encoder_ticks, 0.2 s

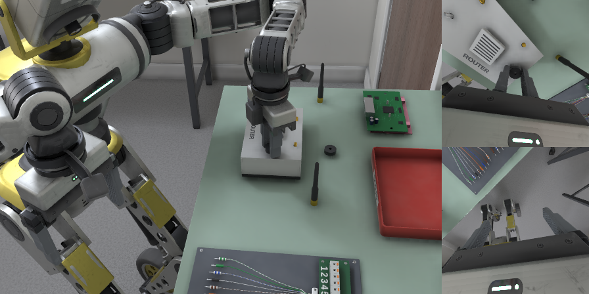R joints 133 60 -98 124 -56 102 -114, 301 -221 212, 0 0 -100, 0 -100 0, 110. L joints 90 52 -80 122 -85 98 -52, 362 181 75, 0 0 -100, 83 -55 0, 25. Torso joints 286. Base. Camera 733 -459 725, -46 60 -66, 82 56 -7
3556,2732,937,3460,1414,3210,755,110,3067,2636,1136,3442,1077,3165,1451,25,286,0,0,2048

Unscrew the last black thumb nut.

3557,2731,937,3460,1414,3210,755,110,3068,2635,1136,3441,1077,3166,1753,17,286,0,0,2048
